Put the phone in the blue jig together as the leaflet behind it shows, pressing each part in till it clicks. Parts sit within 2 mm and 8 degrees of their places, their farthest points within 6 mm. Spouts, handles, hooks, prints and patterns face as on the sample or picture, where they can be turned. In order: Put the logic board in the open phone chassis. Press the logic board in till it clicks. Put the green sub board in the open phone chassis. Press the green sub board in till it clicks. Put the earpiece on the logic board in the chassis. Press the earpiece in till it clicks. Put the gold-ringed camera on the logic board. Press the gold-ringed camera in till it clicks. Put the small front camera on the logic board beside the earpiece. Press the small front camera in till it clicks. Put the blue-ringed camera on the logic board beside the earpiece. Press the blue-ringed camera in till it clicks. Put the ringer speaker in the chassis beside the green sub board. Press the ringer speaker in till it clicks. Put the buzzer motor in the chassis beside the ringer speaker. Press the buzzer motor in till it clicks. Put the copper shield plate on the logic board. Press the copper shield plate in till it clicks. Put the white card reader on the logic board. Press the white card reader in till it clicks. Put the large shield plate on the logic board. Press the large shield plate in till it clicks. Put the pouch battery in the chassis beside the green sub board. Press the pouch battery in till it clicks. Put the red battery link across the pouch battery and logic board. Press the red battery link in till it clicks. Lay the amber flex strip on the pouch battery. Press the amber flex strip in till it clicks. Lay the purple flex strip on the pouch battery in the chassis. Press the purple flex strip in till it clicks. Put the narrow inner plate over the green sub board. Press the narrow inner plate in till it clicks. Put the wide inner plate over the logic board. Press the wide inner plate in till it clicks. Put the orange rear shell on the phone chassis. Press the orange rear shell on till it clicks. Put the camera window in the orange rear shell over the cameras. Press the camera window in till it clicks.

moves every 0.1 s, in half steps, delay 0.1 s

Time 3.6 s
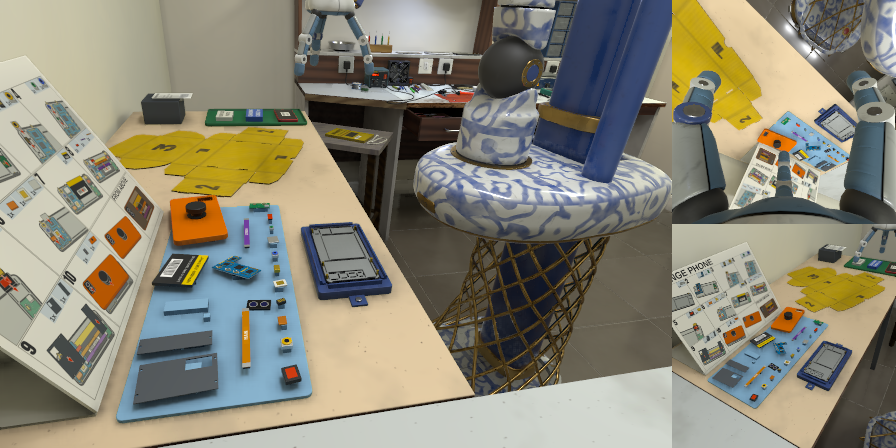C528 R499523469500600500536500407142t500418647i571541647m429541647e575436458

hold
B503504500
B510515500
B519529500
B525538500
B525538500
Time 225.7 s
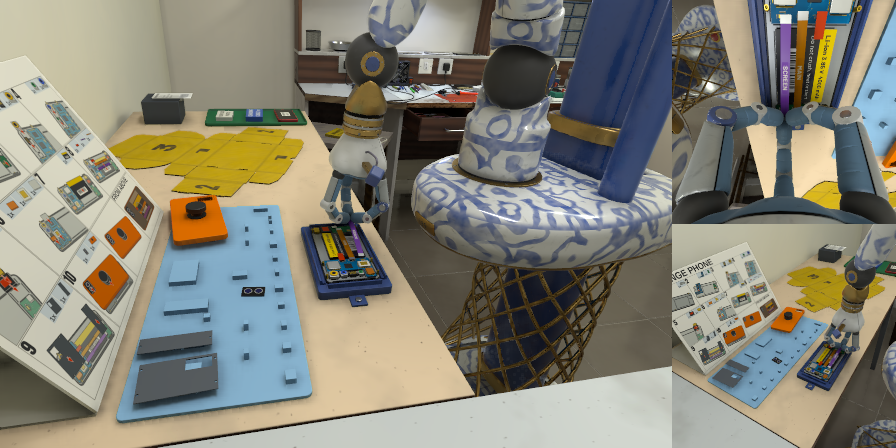C528 R510576406493600499405494532004t500490632i509506632m493504632e553442410

hold
R501504497501498502500
R503510497
R501514497500498500500
R500514500
R500510500
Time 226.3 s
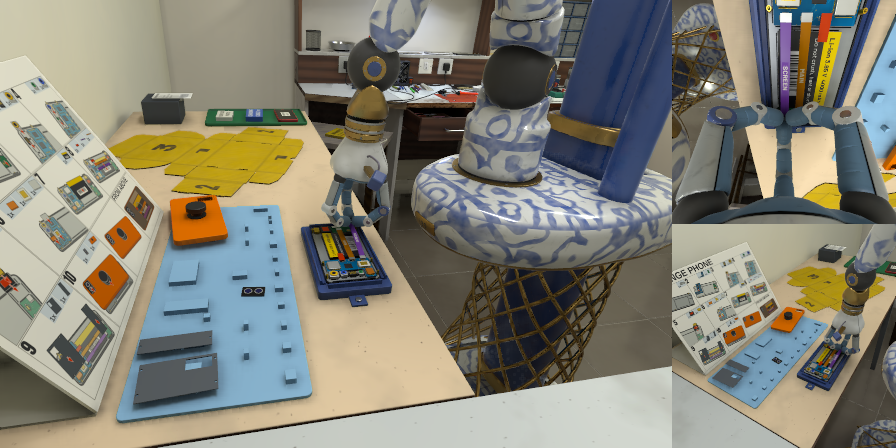C528 R511578406493600499405494531004t500490632i509506632m493504632e552443409

R500506500
R500504500
hold
hold
hold
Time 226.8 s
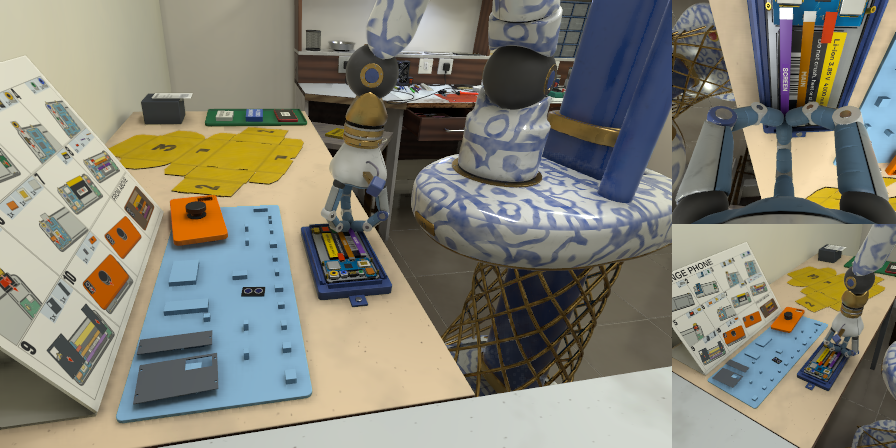C528 R510580406493600499405494530004t500490632i509506632m493504632e550444409

hold
R500502500
R500504500
hold
R500502500i500498500
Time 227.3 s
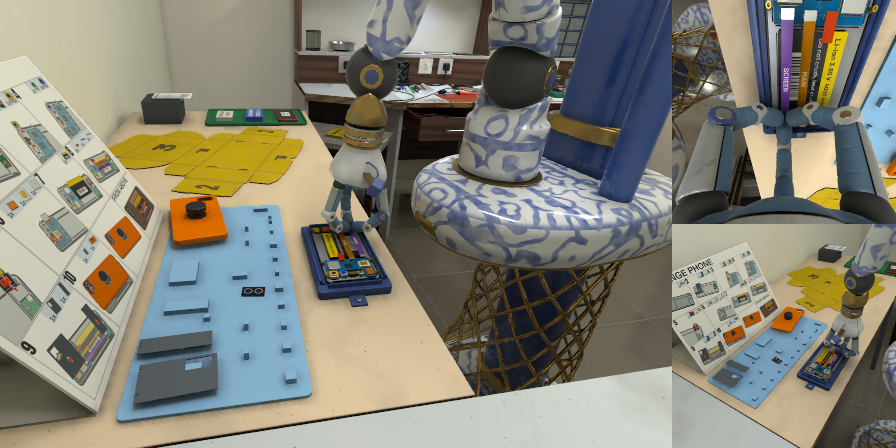C528 R510580406493600499405494530004t500491632i509506632m493504632e550444409

Ri500499500m500500499
Rt500499500i501500500m499500500
Rt500498500i501501500m499501500
R500498500t500497500i502501500m498501500
R500494500t500496501i503502500m497502500
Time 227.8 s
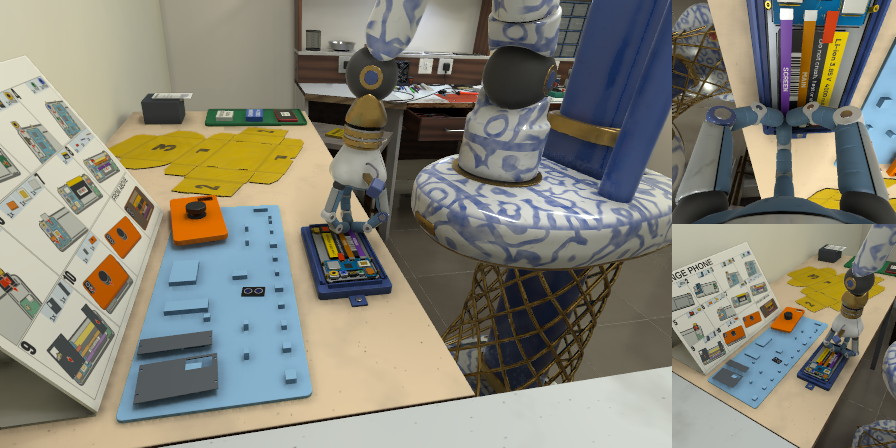C528 R510580406493600499405494530005t500490631i510506632m492505632e549444409

R500492500i502501500
R500492500m497501500
R500492500t500499500
R500494500
hold
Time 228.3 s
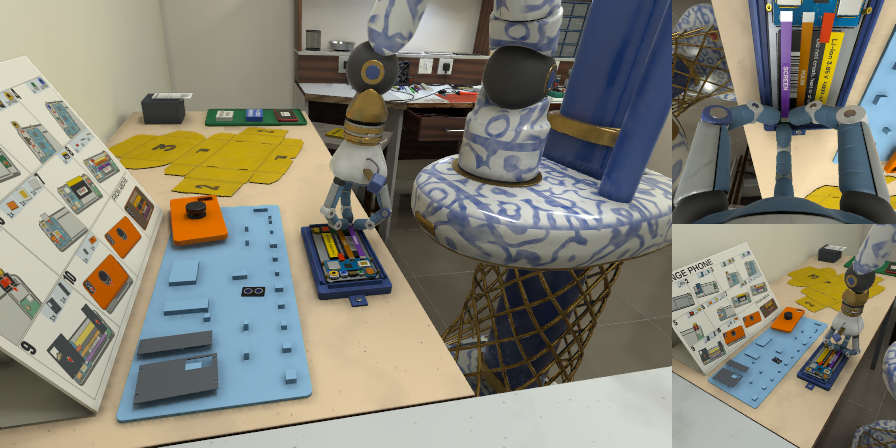C528 R511578406493600499405494530012t500486632i512508632m488507632e551443409

hold
R500502500
R502506499
R502508499
Rt500497500i503501500m497502500
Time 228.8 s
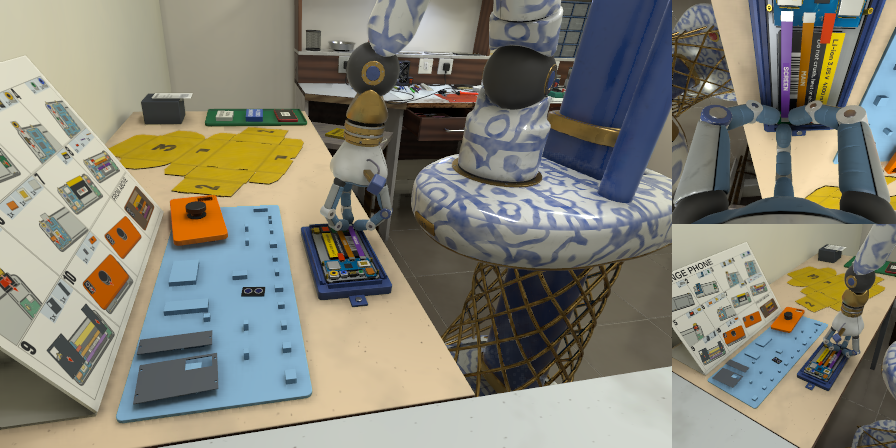C528 R511579406493600499405494530012t500486632i512508632m488507632e551444409

hold
hold
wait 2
R498500501
hold
hold
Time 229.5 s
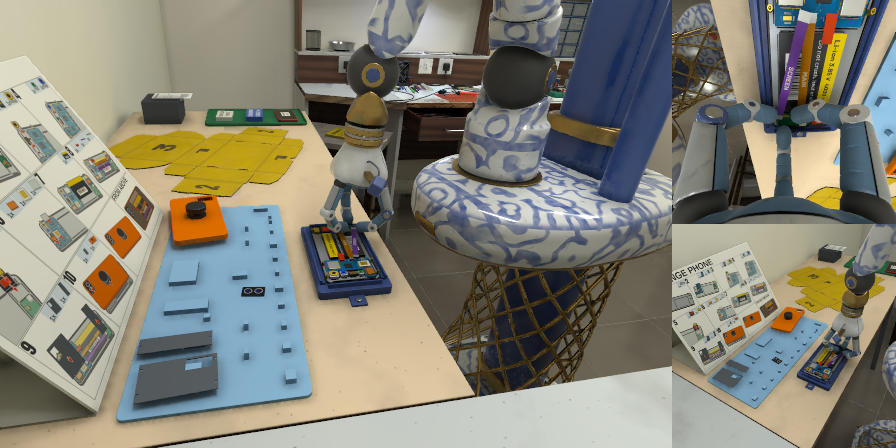C528 R511580406493600499405494530019t500483632i515509632m485509632e550444409

R500500500
hold
hold
hold
R501498502490500501500
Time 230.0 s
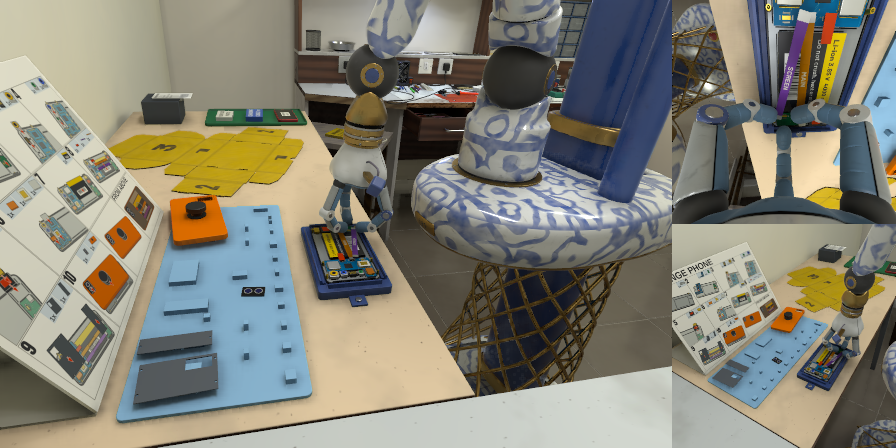C528 R511580406493600499405494530019t500483632i515509632m485509632e550444409

R501494502481500500500
R499494503485498501500
R498496501496494499500
hold
R498500501500498500500
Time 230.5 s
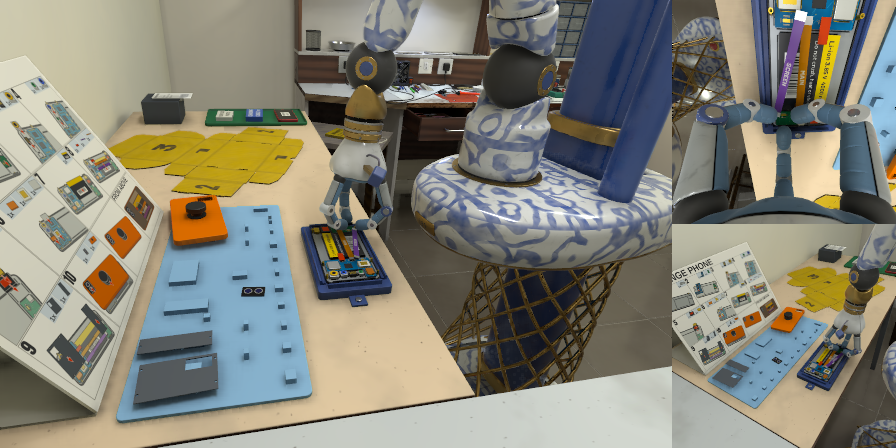C528 R510579406493599490404496528019t500483632i515509632m485509632e548443416

hold
hold
hold
R502488499500498500500
R501480497500492500500t500502500i499499500m502499500
R500482494500480500500t500502499i498499499m502499499
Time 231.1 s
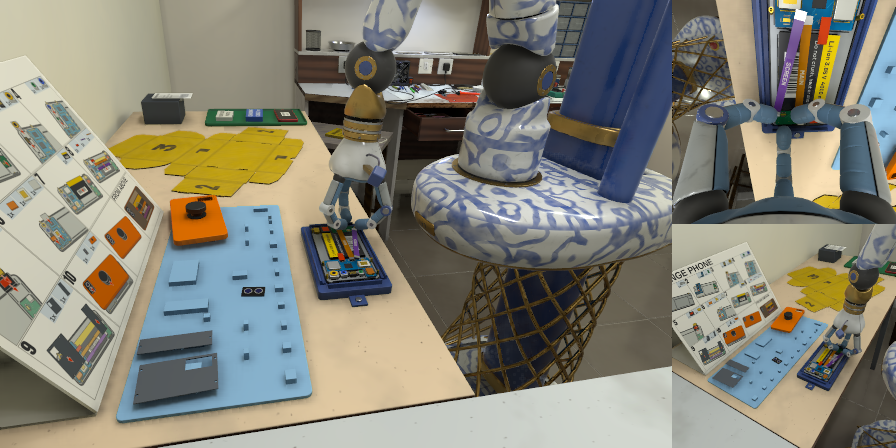C528 R510578406493599490404496528019t500483632i515509632m485509632e549442417

R499490490501466497500t500501500i499499500m501499500
R501492483503444497500t500501499i499499499m501499499
R501494477505422496500t500503499i496498498m504498498
R502494474506406498500t500500501i499500500m501500500
R501496470506400498500i501501501m499501501
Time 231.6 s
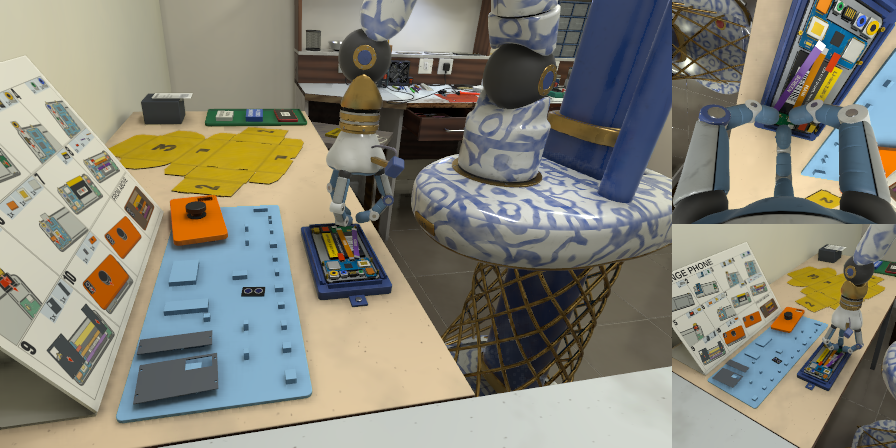C528 R511575403498599490400497495015t500485632i513507631m487507632e550442417

R503496470506398500500i502501502m498501502e494506483
R503496470506396500500e498506480
R505498469507396502500
R503498470505396503500
R503500470505396503500
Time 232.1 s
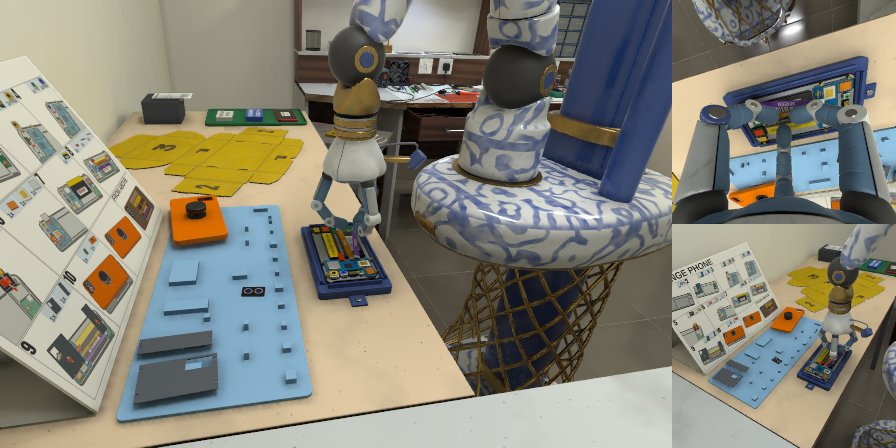C528 R511574394504600499453501412015t500485633i513508633m487508633e549443413

R503500470504396505500
R505502469502396506500
R505502469500398506500
R503502472500402506500
R503504476500412506500
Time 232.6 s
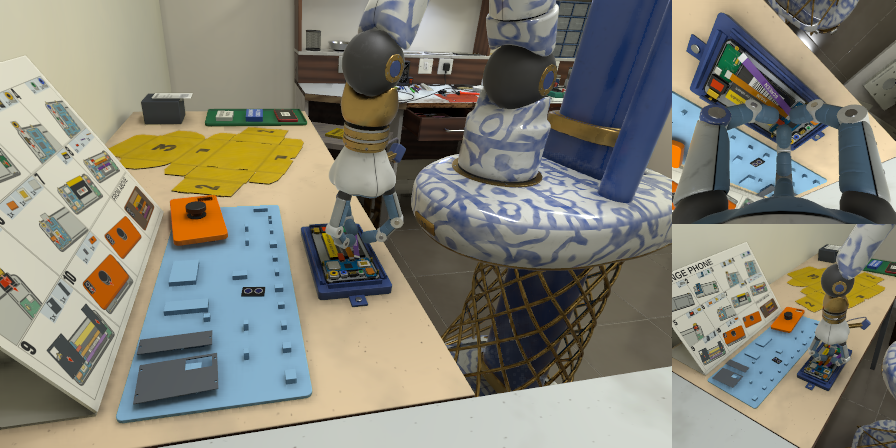C528 R512574386498600504545504411015t500485633i513508633m486508633e548444411

R505504482497430505500
R502506487497450503500
R500508494499474503500
R499512498500492500500
hold
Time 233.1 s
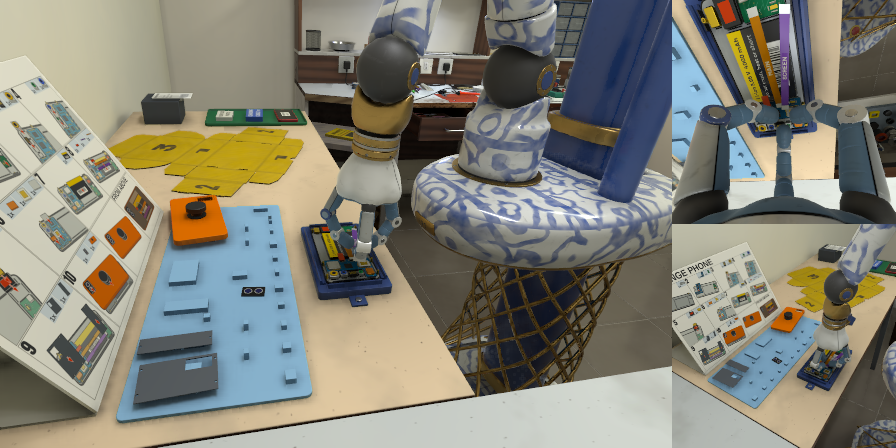C528 R512576382492600500586507450015t500485633i513508633m486508633e547444412

R500502500
hold
hold
hold
R501500502499500511500
R503502503498500520500
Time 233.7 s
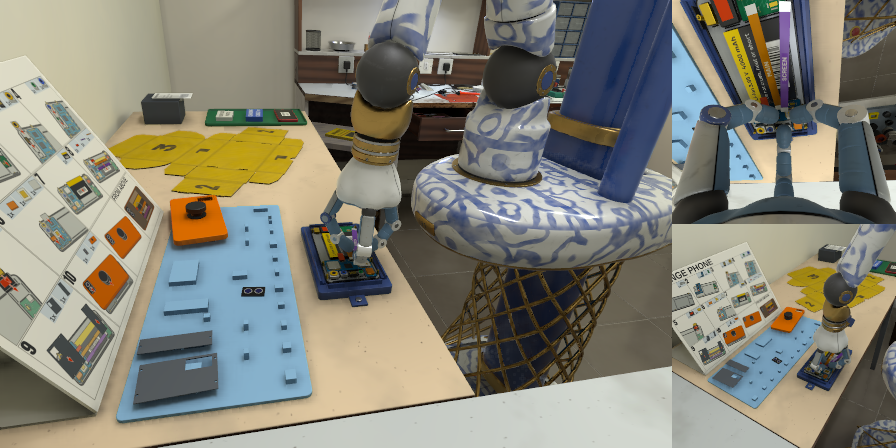C528 R512577382493600500586506450015t500485633i513508633m486508633e546445411

R504502501499500515500
R502506499
R498508501
R498508501
R498508501
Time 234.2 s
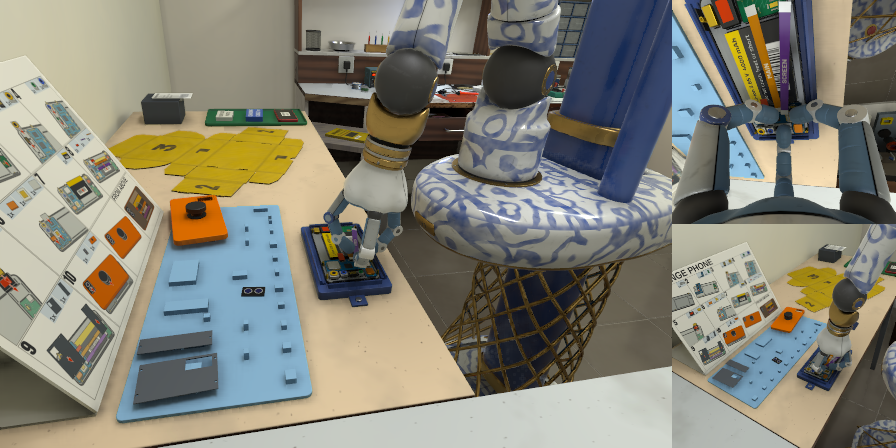C528 R512578382483599499585514450015t500485633i513508633m486508633e550444408

R498508501
hold
R500500500
Rt500503500i498499500m503499500
Rt500505500i496498500m504498500
Rt500505500i496498500m505497500
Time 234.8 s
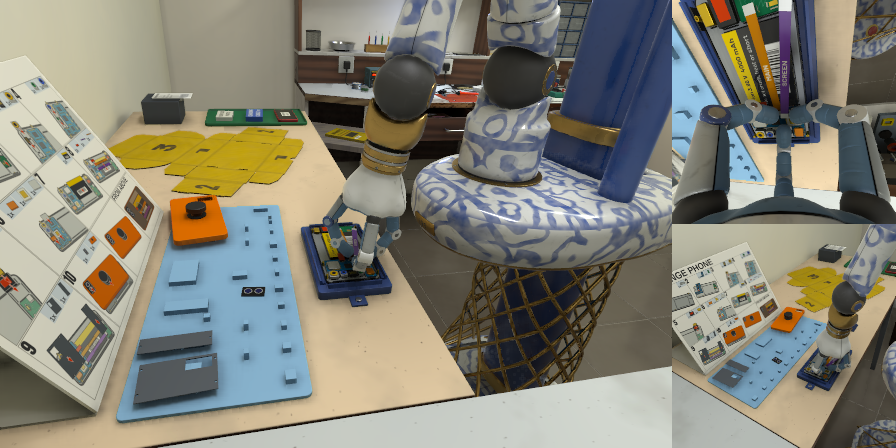C528 R512580382483599499585514450014t500485633i513508633m487507633e549445406

Rt500505500i496497500m504497500
Rt500505500i496497500m505497500
Rt500500499i500499499m505497499
Rt500502499i498498498m501500499
Rt500503498i496497497m501499498
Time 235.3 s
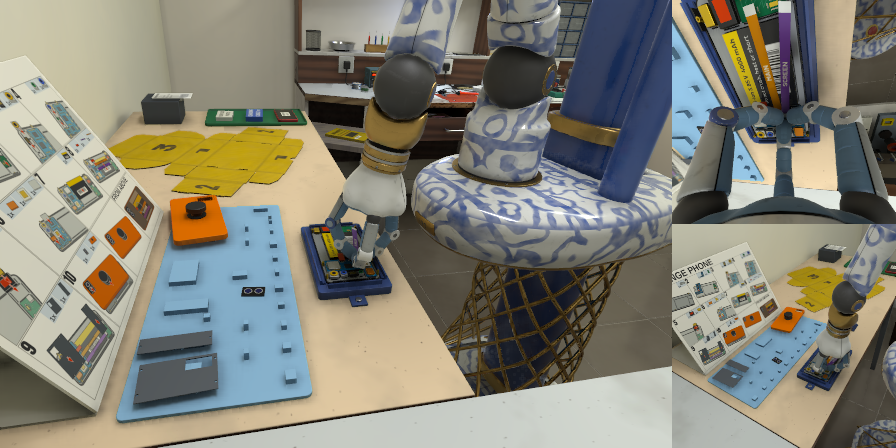C528 R512579382483599499585514450003t500490634i510507634m494504633e550445406

hold
hold
R500496500
R500490500
R500484500500498500500
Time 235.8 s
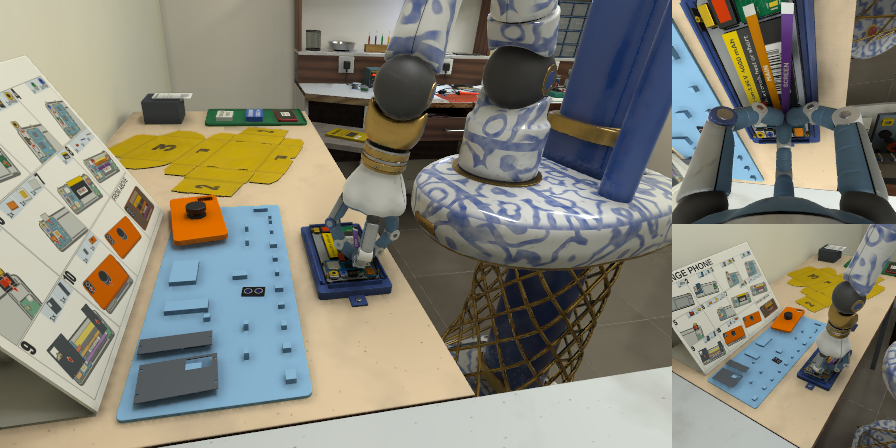C528 R512579382483599500585514450002t500491633i509507634m494503632e550445407

R500482500
R503486501500492494500
R504490501501488489500
R505496503503482484500
R508500504503478482500
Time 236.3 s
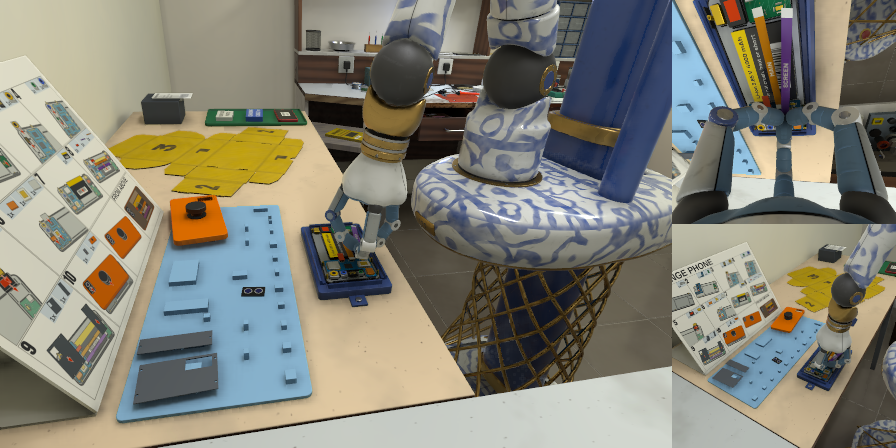C528 R513576382487599499588511454002t500491633i509507634m494503632e550443412

R508502504501480483500
R507502502500486487500
R503502501499492492500
hold
R500500500i498496497
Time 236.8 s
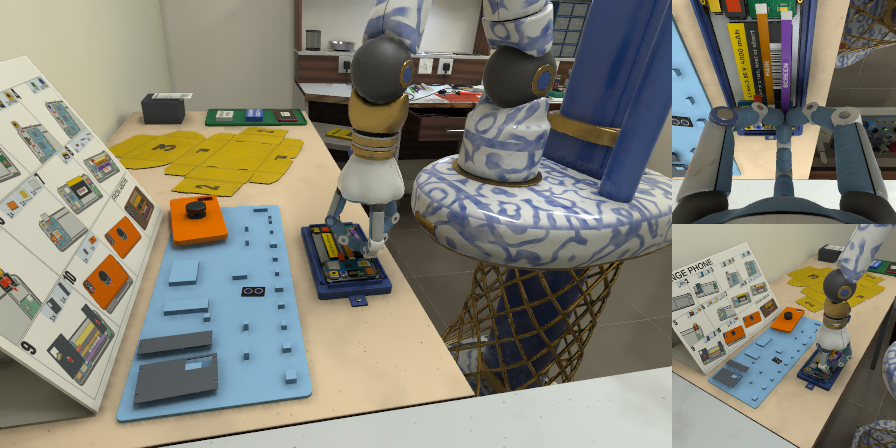C528 R515576383500600499595500468002t500491633i509507634m494503632e544445416

hold
hold
hold
R499500504502498499500
R498500507502496499500
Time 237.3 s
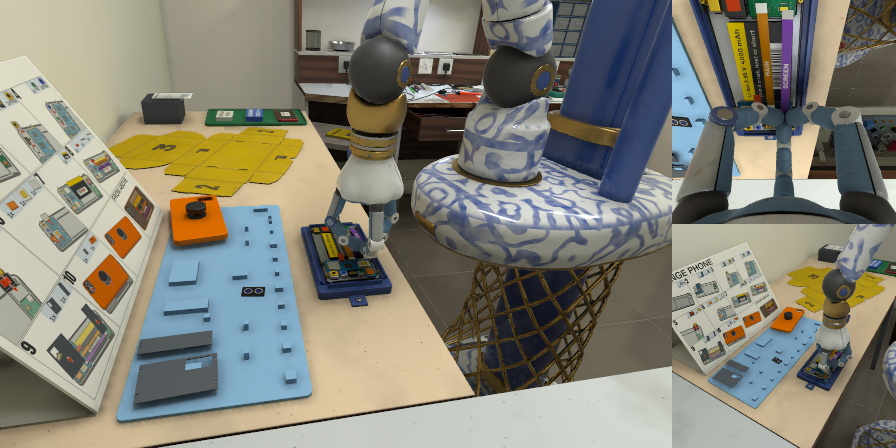C528 R515576383500600499595500468002t500491633i509506633m494503632e543445416

R497502505
R501506502
R500512500
R500514500
R501512497
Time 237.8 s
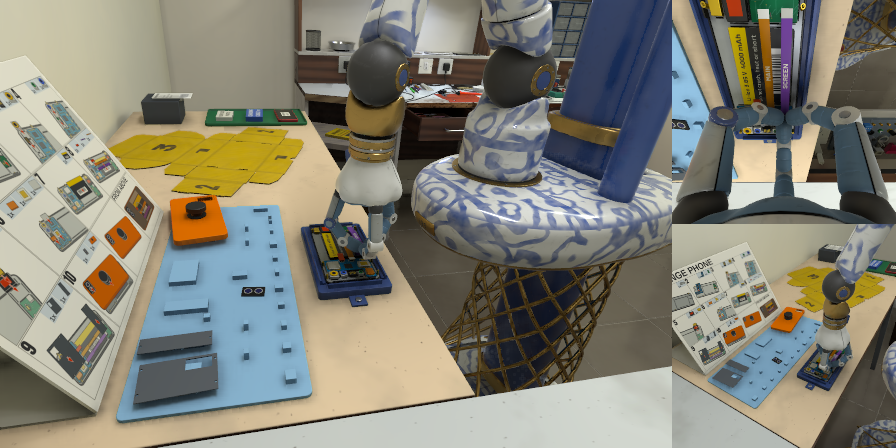C528 R514577384500600500595500470002t500491633i509506633m494503632e542445415

R501508497i499497499
R500506500
hold
R500502500
hold
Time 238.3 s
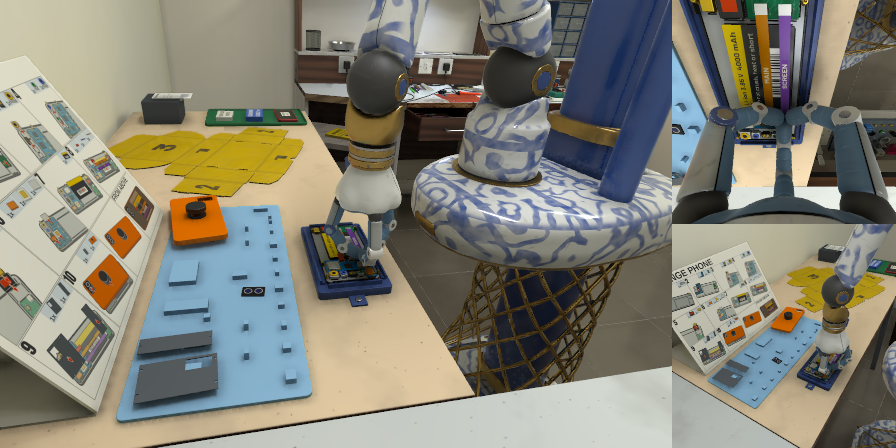C528 R515580383500600500595500470002t500491633i509506633m494503632e541447414

hold
hold
hold
hold
R498502501502502499500
hold
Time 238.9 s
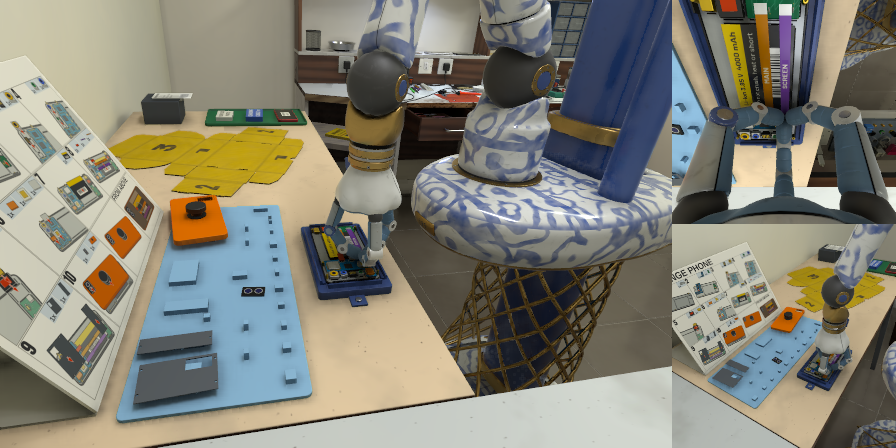C528 R515580383500600500595500470002t500491633i509506633m494503632e540447414

R500500500i499498499
Rt500501500i500499500m501500500
Rt500499500i501500500m499500500
Rt500498500i501501500m498501500
Rt500497500i502501500m498501500
Rt500497500i503502500m497501500
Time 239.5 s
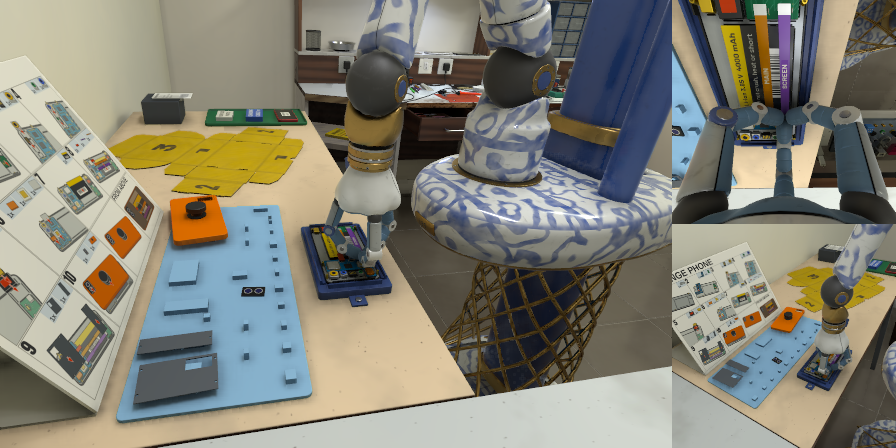C528 R514580383501600501595500469004t500490633i510506633m493504632e540447414

Rt500493500i505503500m494503500
Rt500493500i503501499
hold
Rm498501501
hold
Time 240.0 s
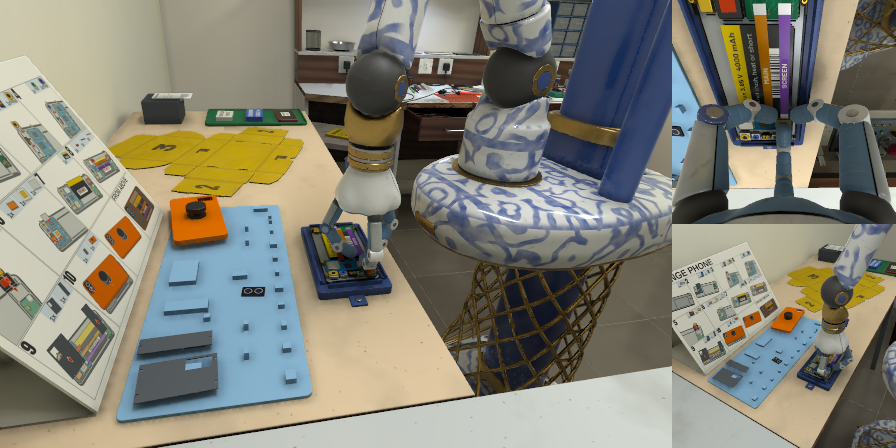C528 R514580383501600501595500469016t500483632i514508633m487507632e540447414

hold
hold
Rt500500501
R502498499
Rt500501501
hold
Rt500501499
Rt500501499
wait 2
R501498502
R501494502
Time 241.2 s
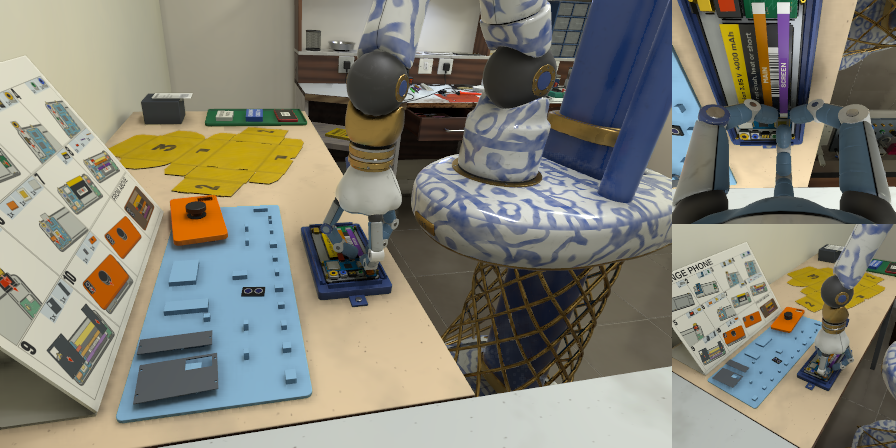C528 R515580383501600501595500469016t500484632i514508632m486507633e541447414

R500490500
R500488500
hold
R500496500
hold
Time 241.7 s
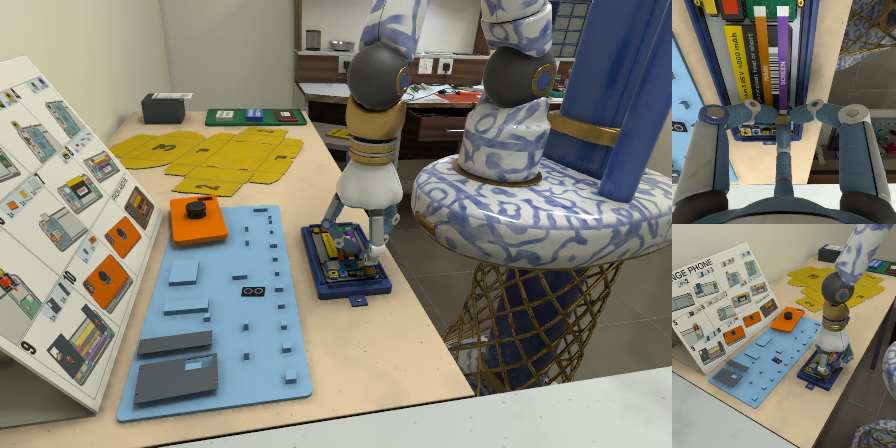C528 R515578384501600501595500469016t500484632i514508632m486507633e542446415

hold
hold
R495500516t500505500i496498500m505498500
R492500532
R491498539t500504500i496498500m505498500
R493498536t500504500i496498500m505497500
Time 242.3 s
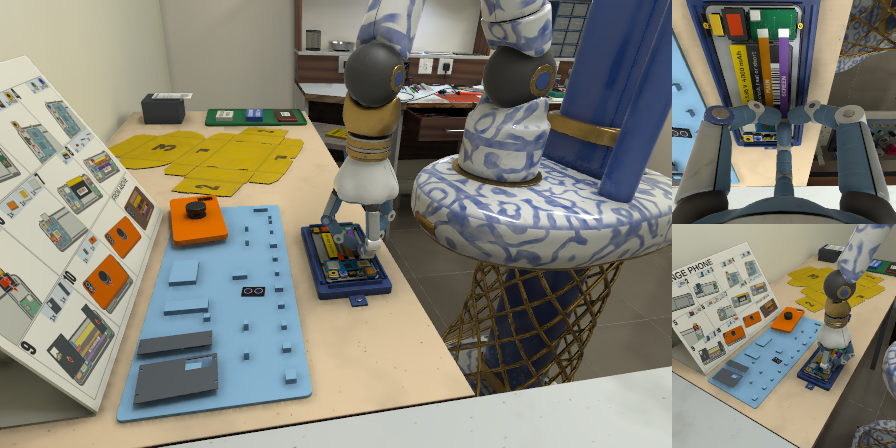C528 R514578388501600501595500469008t500488632i511506632m490506633e542445417

R493500536499500498500t500504500i496498500m504497500
R492500534t500504500i496497500m505497499
R494500521t500505500i496497500m503498499
R498500507t500501499i499499499
Rt500503498i496498497m505497497
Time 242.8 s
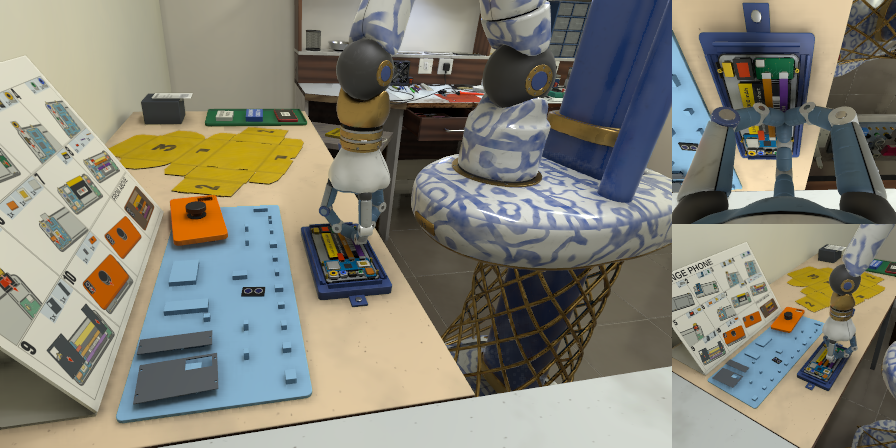C528 R512578395501600500595499469000t500493633i507504634m494504634e542444421

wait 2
R500502500
R500506500
R500510500
R500510500
R500510500
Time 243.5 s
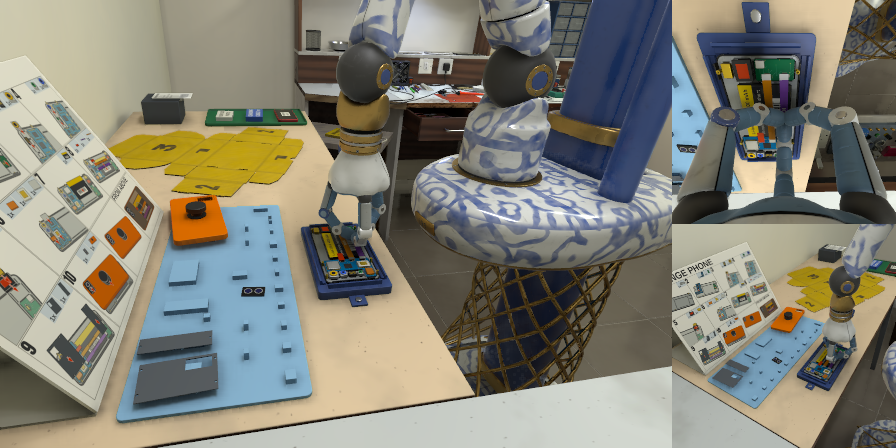C528 R512579395501600500595499469000t500493633i507504633m494504634e541445421

R500510500
R500512500t500502498m504498497
R499514503
R499518503t500507495i490494493m510494492
R501520502500500500500t500512492i484490487m517490486
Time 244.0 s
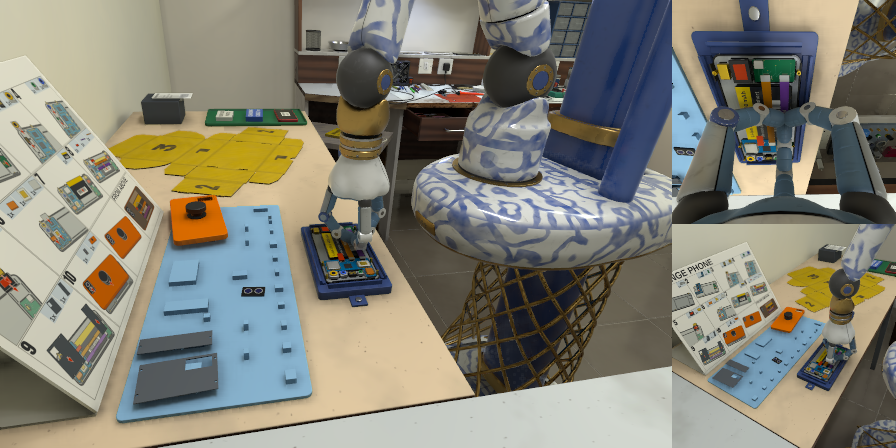C528 R512580395501600500595499469000t500493632i507504632m495504632e539446420

R501524502t500515490i480489484m520488483
R499524503i482490486
R499526503t500513492m519488485
hold
hold
R501506502
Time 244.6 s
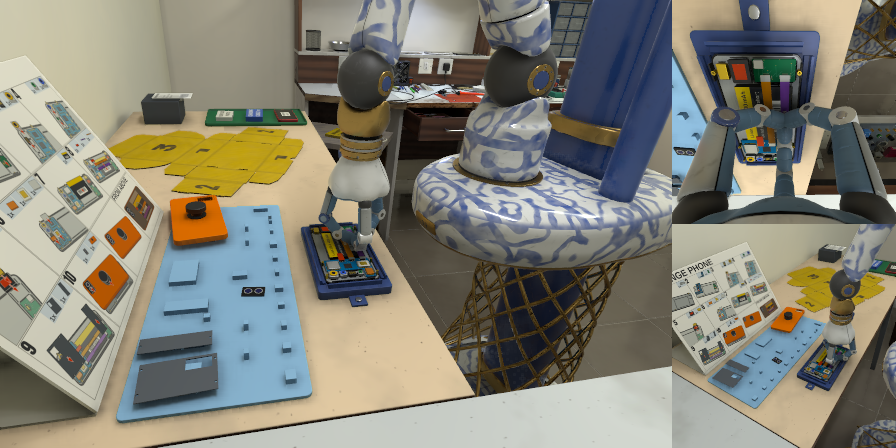C528 R512581395501600499595499469000t500494630i506504630m495504630e539446420

R501488502m519488485
R499480503t500506495i489494491m511493490
R497476497500502500500t500493500i503502497m497502497
R486482483500504500500t500486501i513508501m486508500
R472490467500508500500t500485502i513508502m486508501e494506481
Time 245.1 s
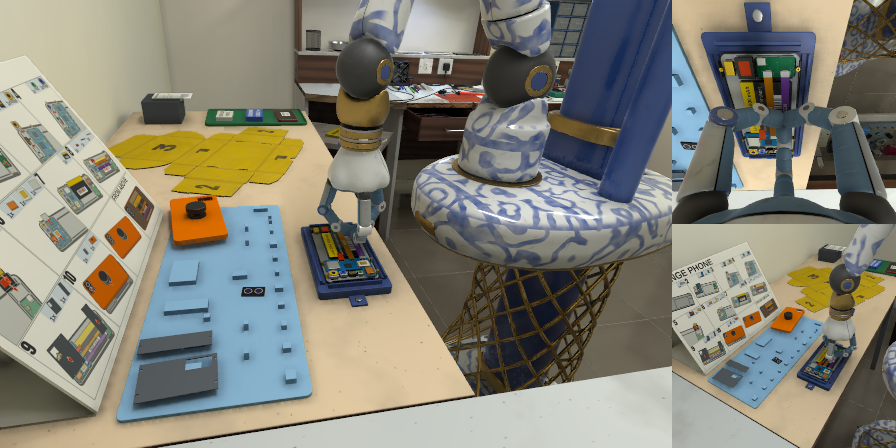C528 R512577395501600500595499468002t500490631i508504630m493504631e542444422

R455496447500514500500
R442496431501518502500
R429498418501522502500
R423500412499524503500i501501500
R422502408499524503500
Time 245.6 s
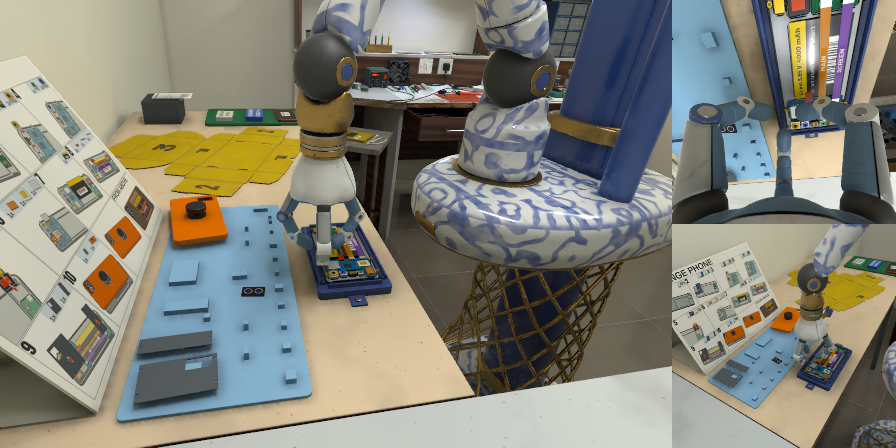C528 R499576380501600500590499456029t500477633i519511633m481511632e536449414

R422504408499524503500
R422506408499524503500
R422506410499524503500
R428508414499522503500
R435508422499520503500
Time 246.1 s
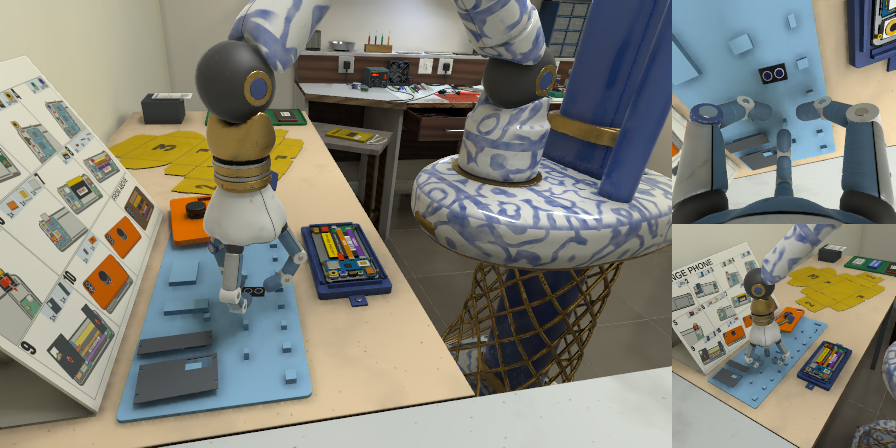C528 R476577354500600500577500436030t500477633i520512633m481511632e524464400

R447510440499516503500
R462510455499512503500
R480512477
R493512492
R498508501
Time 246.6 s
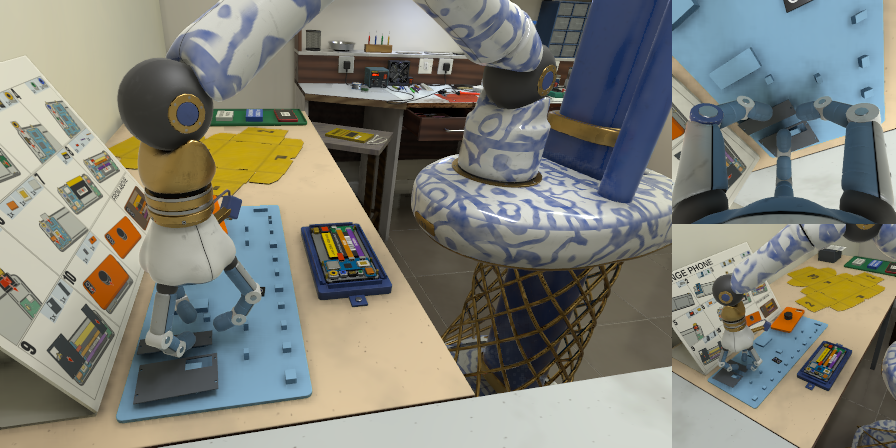C528 R466579342499600500569501428030t500477633i520512633m481511632e519479391

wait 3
R500500500
hold
hold
R500504500499502498500
R500508500
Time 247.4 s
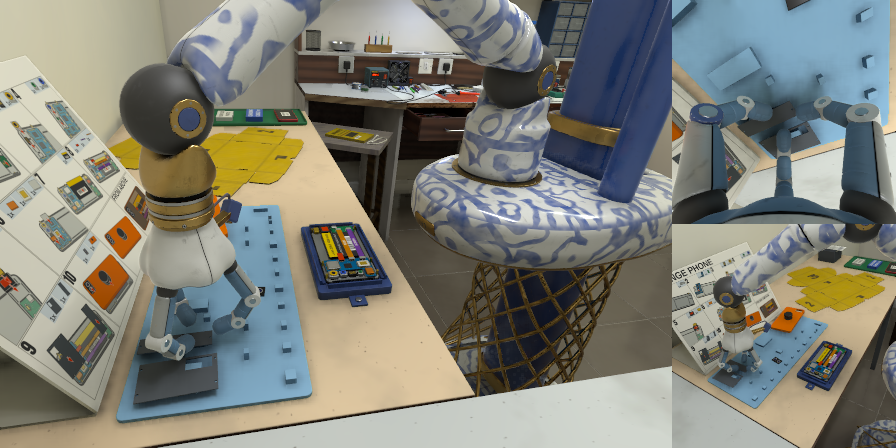C528 R465580342499600500569501428030t500477633i520512633m481511632e518479391

R498512501
R500510500
hold
hold
Rt500503500i497499500m502499500
Rt500506500i495497500m504498500
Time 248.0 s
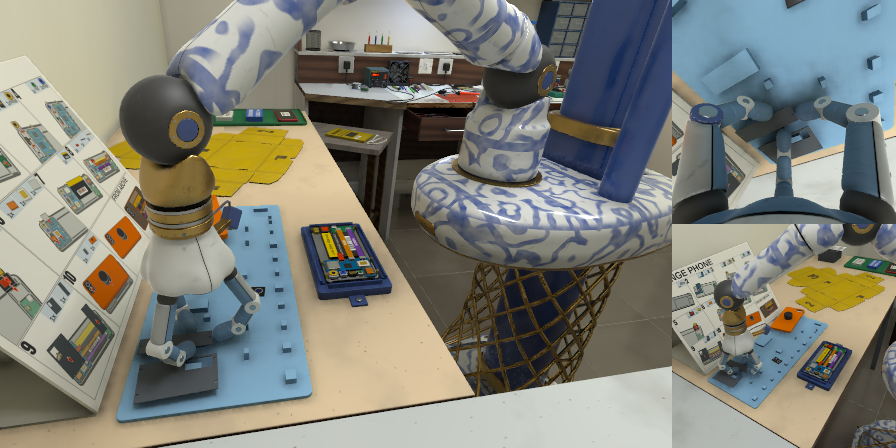C528 R465582342500600500569500427030t500477633i520512633m481511632e517480390

Rm504498500
Rt500499500i495497500m500499500
Rt500500499i499499499m501499499
Rt500503497i497498497m504497497
Rt500505498i496498497m506497497
